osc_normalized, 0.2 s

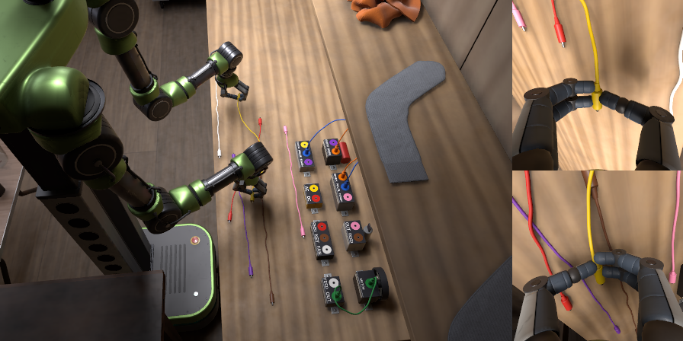R 435 3 30, 23 -5 -97, 93 -27 24, 0, tips 0 -9 126, 12 4 129, -12 12 130. L 420 456 52, 40 -10 -91, -87 29 -41, 4, tips 0 10 125, 12 -11 129, -12 -11 130. Base. Camera 373 -755 1284, 5 57 -82, 100 -10 0

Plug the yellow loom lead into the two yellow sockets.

[0.008, -0.005, -0.073, -0.003, 0.110, -0.011, 1.00, 0.000, -0.016, 0.022, 0.000, 0.013, 0.010, 0.000, 0.012, 0.010, -0.008, 0.011, -0.007, 0.008, 0.015, -0.001, 1.00, 0.000, 0.000, 0.000, 0.000, 0.000, 0.000, 0.000, 0.000, 0.000, 0.000, 0.000, 0.000]
